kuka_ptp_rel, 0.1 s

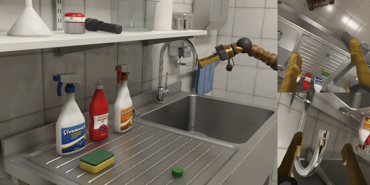R joints 138 103 66 101 66 52 -162, 471 -647 1137, 86 -26 -44, 28 96 -1, 83. L joints 152 -15 34 37 -5 -111 34, 434 -8 1336, 0 0 -100, 0 100 0, 100. Torso joints 388. Camera 1030 750 1357, -18 -95 -25, -98 17 3

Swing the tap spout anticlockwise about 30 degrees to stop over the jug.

R: PTP_REL {A1 0.04, A2 2.69, A3 1.81, A4 3.50, A5 -0.38, A6 2.29, A7 0.08}
R: GRIP(99.0)
